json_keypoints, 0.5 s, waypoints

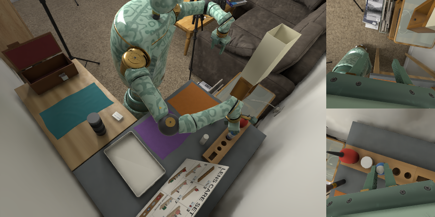R 650 -230 125, 43 5 -90, 11 -99 0, 17. L 422 281 178, 5 9 -99, 89 -45 1, 60. Base. Camera 394 -741 935, -15 51 -85, 93 37 6
{"right": {"points": [598.1, -235.6, 233.5, 648.0, -211.6, 125.4, 652.1, -248.7, 125.6]}, "left": {"points": [415.6, 270.1, 297.2, 457.5, 262.9, 178.0, 386.3, 299.2, 177.6]}, "base": [0.0, 0.0, 0.000]}

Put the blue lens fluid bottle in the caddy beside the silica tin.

{"right": {"points": [598.0, -236.9, 217.9, 648.3, -214.6, 109.9, 652.0, -248.2, 110.0]}, "left": {"points": [415.6, 270.2, 297.0, 457.5, 263.0, 177.9, 386.3, 299.3, 177.5]}}
